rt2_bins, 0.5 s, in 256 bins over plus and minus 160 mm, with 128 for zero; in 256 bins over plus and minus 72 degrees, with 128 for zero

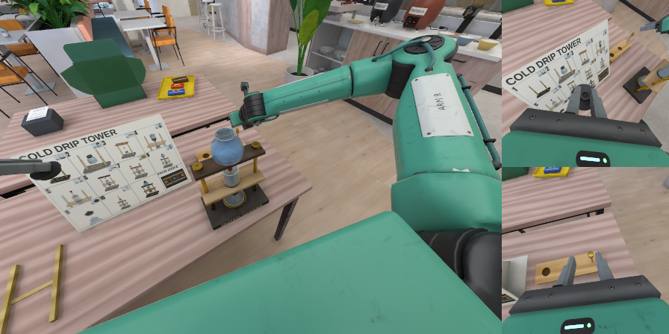R 713 -170 941, 71 11 -69, 16 -99 1, 38. L 522 354 1070, 57 -43 -70, -61 -79 -1, 19. Base. Camera 128 -24 1362, 61 -21 -77, -33 -94 0

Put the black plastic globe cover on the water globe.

0 135 128 115 128 128 126 166 108 37 156 128 128 118 255 128 128 128
